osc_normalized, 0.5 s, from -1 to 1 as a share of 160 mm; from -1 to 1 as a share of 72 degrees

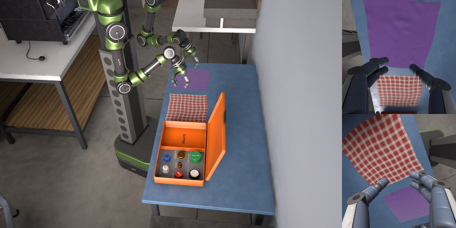R 352 -6 144, 0 0 -100, -100 3 0, 45, tips 0 -31 145, 12 30 147, -12 31 147. L 320 202 144, 0 0 -100, 96 28 0, 45, tips 0 31 145, 12 -30 146, -12 -31 147. Base. Camera 1037 -1309 1334, -36 61 -70, 88 47 -5

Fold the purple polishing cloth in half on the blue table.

[-0.007, -0.004, 0.003, 0.000, 0.000, 0.000, 0.29, 0.000, 0.000, 0.000, 0.000, 0.000, 0.000, 0.000, 0.000, 0.000, -0.007, -0.003, 0.003, 0.000, 0.000, 0.000, 0.29, 0.000, 0.000, 0.000, 0.000, 0.000, 0.000, 0.000, 0.000, 0.000, -0.477, 0.408, 0.098]
